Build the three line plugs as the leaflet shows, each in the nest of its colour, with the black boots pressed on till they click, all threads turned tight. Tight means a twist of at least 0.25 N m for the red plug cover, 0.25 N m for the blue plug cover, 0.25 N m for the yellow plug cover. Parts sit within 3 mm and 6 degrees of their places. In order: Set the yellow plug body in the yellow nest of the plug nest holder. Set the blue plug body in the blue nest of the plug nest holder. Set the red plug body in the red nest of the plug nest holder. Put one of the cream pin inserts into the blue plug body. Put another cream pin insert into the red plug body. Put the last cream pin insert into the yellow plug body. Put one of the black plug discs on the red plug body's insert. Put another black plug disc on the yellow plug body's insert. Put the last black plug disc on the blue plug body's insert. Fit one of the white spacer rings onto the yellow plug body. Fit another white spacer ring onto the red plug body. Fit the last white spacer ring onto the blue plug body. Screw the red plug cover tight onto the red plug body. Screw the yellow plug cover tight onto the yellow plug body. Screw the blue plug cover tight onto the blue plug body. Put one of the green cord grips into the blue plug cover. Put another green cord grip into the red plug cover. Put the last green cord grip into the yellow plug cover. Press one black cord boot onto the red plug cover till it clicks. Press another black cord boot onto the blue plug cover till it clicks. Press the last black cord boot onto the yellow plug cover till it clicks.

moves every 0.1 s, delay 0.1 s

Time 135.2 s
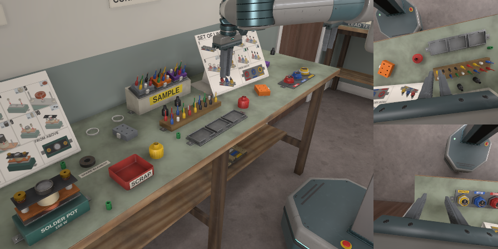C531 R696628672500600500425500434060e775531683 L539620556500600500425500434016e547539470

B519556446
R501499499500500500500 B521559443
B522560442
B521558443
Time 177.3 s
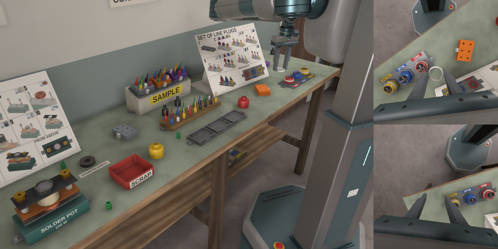C531 R693628650500600500406500467060e770531628 L623639624499600499407499464049e538561604

L563500534
L558501531
L550504527
L534508519
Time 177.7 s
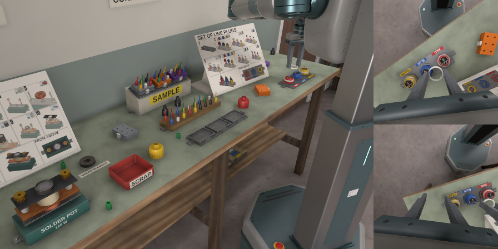C531 R693628650500600500406500467060e770531628 L643640635500600499406499465049e559562611

L519511510
L507509504
hold
hold
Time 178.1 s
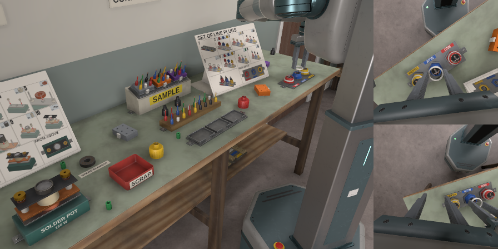C531 R693628650500600500406500467060e770531628 L649643639500600499407499464049e569564613

hold
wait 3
L498499498
hold
hold
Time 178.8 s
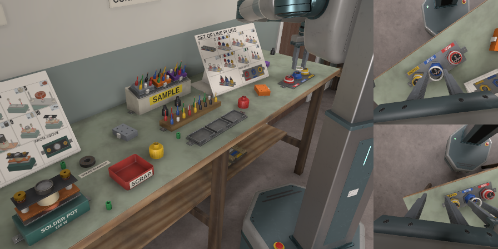C531 R693628650500600500406500467060e770531628 L650643639500600500406500465049e569565612

hold
L499499499
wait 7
L499504499
L499509499
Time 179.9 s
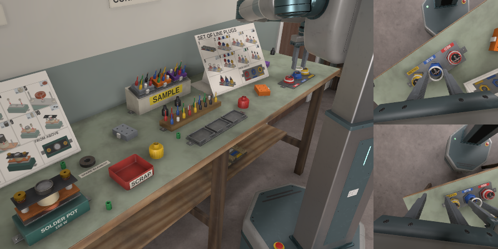C531 R693628650500600500406500467060e770531628 L649643639500600500406500465049e569565612

L499514499
L500517499
L500517498
L500516498
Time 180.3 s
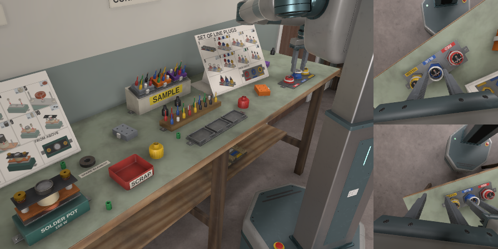C531 R693628650500600500406500467060e770531628 L649647639500600500406500465049e569567612

L500514499
L499512499
L499508499
hold
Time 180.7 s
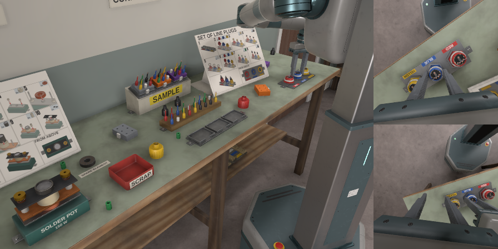C531 R693628650500600500406500467060e770531628 L649652639500600500406500465049e570570611

hold
L499501499500500500511
hold
hold
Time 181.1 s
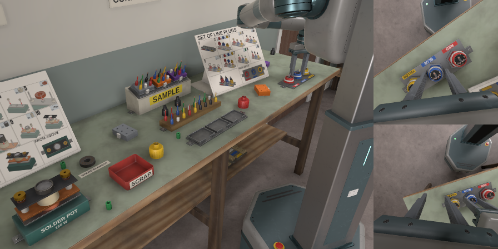C531 R693628650500600500406500467060e770531628 L649653639500600500406500465060e570571611

hold
L500497498e503496502
L500492498
L500486499
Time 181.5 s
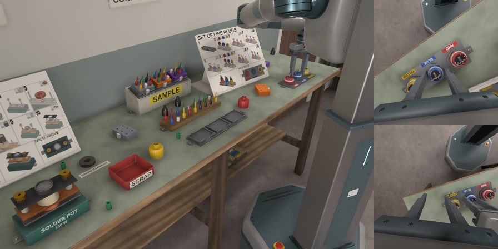C531 R693628650500600500406500467060e770531628 L649653639500600500406500465060e570571611

L500476499
L497468498
L487466491
L474470484
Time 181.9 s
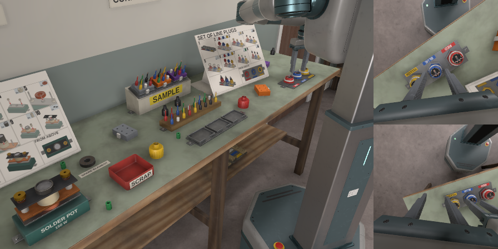C531 R693628650500600500406500467060e770531628 L649646639500600500406500465060e569567612

L459477476500501500500e455486494
L450482471e448487490
L448486468500502500500
L452488470
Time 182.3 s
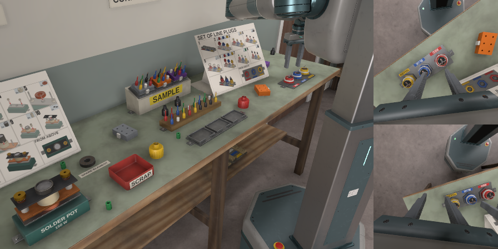C531 R693628650500600500406500467060e770531628 L639639633500600500406500465060e557562611

L462491476
L474493483
L485496489
hold
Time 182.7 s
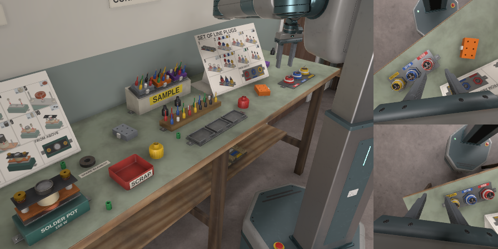C531 R693628650500600500406500467060e770531628 L625636625500600501406501466060e542560606

hold
hold
hold
B500499501
B500494507
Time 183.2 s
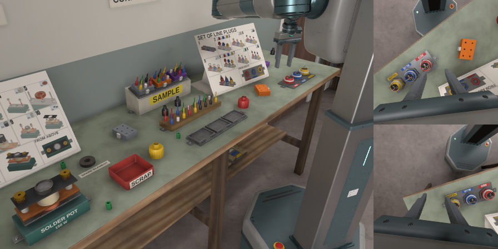C531 R693628650500600500406500467060e770531628 L624636624500600500406500466060e541560606

B501483518
B502471531
B503461542
B503452551
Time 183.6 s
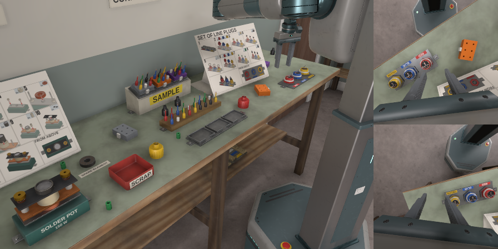C531 R691627656500600500408500460060e770531637 L624635626500600500408500460060e543560603

B504446558
B505443563
B506442564
B505444561
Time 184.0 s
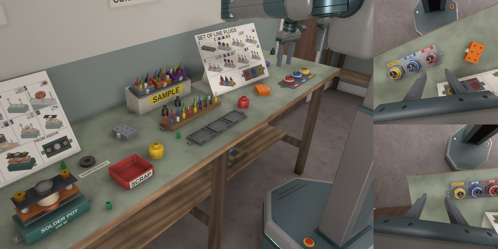C531 R687628673500600500417500444060e767531667 L626635631500600500417500444060e549560594

B505449557
B504455550
B503463540
B501474528
